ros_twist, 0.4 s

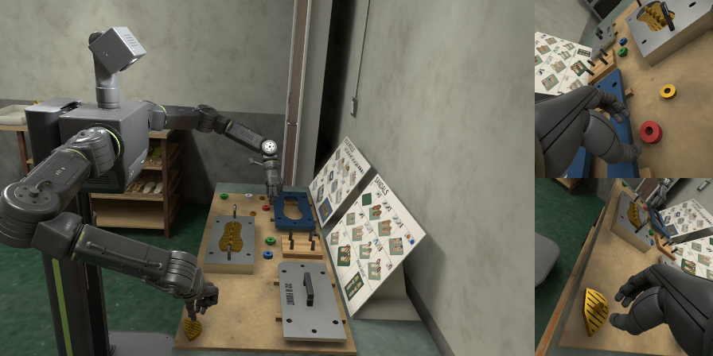R 369 -410 72, 0 -2 -100, 37 93 -2, 16, tips 13 25 104, 20 54 106, 6 54 106, -8 34 55, -18 33 50. L 563 297 64, 0 0 -100, -26 97 0, 38, tips 12 -14 104, 20 -65 105, 5 -65 105, -8 -34 55, -18 -33 50. Base. Camera 482 -1164 714, 4 93 -36, 100 -2 6

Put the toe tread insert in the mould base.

right_twist: {linear: {x: -0.036, y: 0.012, z: -0.076}, angular: {x: 0.00, y: 0.00, z: 0.00}}
right_gripper: {position: 0.016}
right_thumb: {thumb_x: 0.000, thumb_y: 0.000, thumb_z: 0.000}
right_index: {index_x: 0.000, index_y: 0.000, index_z: 0.000}
right_middle: {middle_x: 0.000, middle_y: 0.000, middle_z: 0.000}
right_ring: {ring_x: 0.000, ring_y: 0.000, ring_z: 0.000}
right_little: {little_x: 0.000, little_y: 0.000, little_z: 0.000}
left_twist: {linear: {x: 0.000, y: 0.000, z: 0.000}, angular: {x: 0.00, y: 0.00, z: 0.00}}
left_gripper: {position: 0.038}
left_thumb: {thumb_x: 0.000, thumb_y: 0.000, thumb_z: 0.000}
left_index: {index_x: 0.000, index_y: 0.000, index_z: 0.000}
left_middle: {middle_x: 0.000, middle_y: 0.000, middle_z: 0.000}
left_ring: {ring_x: 0.000, ring_y: 0.000, ring_z: 0.000}
left_little: {little_x: 0.000, little_y: 0.000, little_z: 0.000}
cmd_vel: {linear: {x: 0.000, y: 0.000}, angular: {z: 0.000}}
